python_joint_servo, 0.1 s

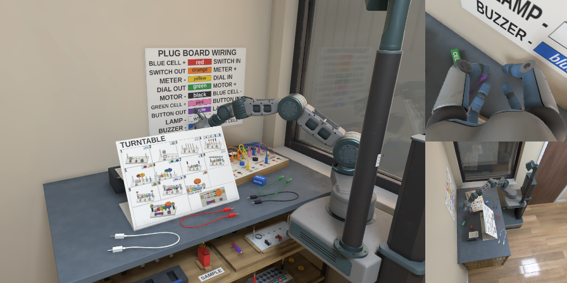R joints 46 -76 53 56 5 24 122, 799 213 121, 68 30 -67, 5 -93 -38, 42, tips 0 -31 157, 30 0 158, 0 31 158, -31 0 158. Torso joints 559. Base. Camera -468 866 610, 81 -49 -33, -51 -86 2
arm.servo_j([0.800, -1.329, 0.916, 0.976, 0.087, 0.411, 2.137])
arm.gripper.move(0.042)
arm.move_thumb(0.000, -0.031, 0.157)
arm.move_index(0.030, 0.000, 0.158)
arm.move_middle(0.000, 0.031, 0.158)
arm.move_ring(-0.031, 0.000, 0.158)
torso.move(0.559)
base.move(0.000, 0.000, 0.000)

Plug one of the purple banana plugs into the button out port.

arm.servo_j([0.715, -1.275, 1.046, 0.890, 0.097, 0.320, 2.363])
arm.move_index(0.031, 0.000, 0.158)
torso.move(0.554)
